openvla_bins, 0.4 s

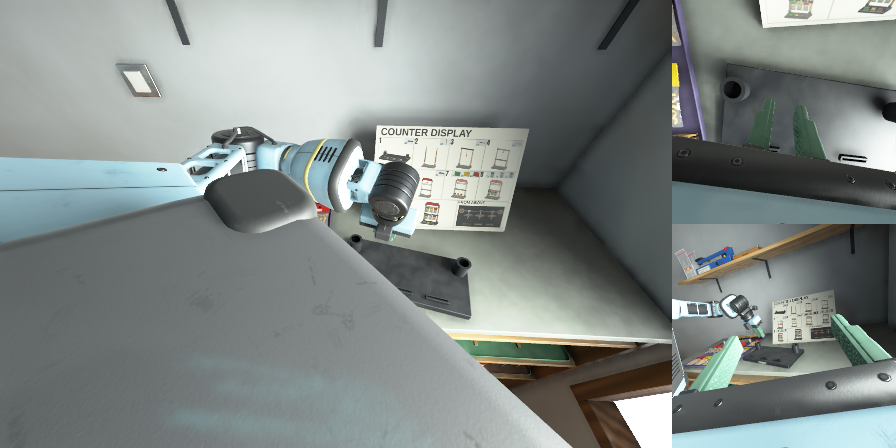R 486 301 106, -27 -82 50, 96 -20 19, 101. L 119 25 592, 11 39 91, 94 26 -22, 22. Base. Head 50 47. Camera 576, 0 -68 -74

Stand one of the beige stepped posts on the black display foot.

128 128 128 128 128 128 234 110 117 143 117 118 102 52 128 128 128 128 128
